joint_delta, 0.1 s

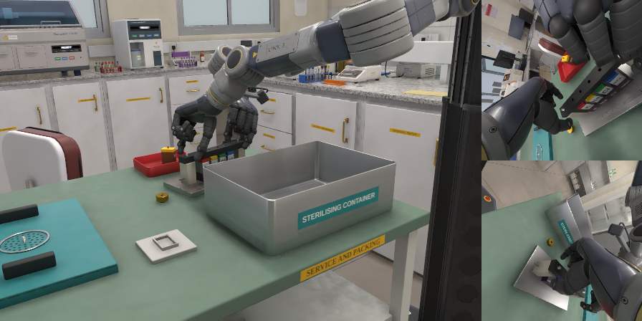R joints 12 60 -71 60 98 -72 -106, 505 73 82, 26 32 -91, -69 72 5, 31, tips 15 15 124, 15 79 126, 6 43 74, -10 41 65, -21 39 59. L joints 45 76 -103 86 47 -38 7, 609 173 88, 32 25 -91, -69 72 -4, 31, tips 15 -15 124, 15 -78 125, 6 -43 74, -10 -40 66, -21 -40 59. Torso joints 674. Base. Camera 464 1079 347, 3 -95 -30, -100 -2 -3

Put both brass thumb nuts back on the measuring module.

R501506504507500494510499t500500500i500500500m500500499r500499500l500500499 L503517517500538485497499t500500500i500501500m500500500r500500500l500501501 B500500500
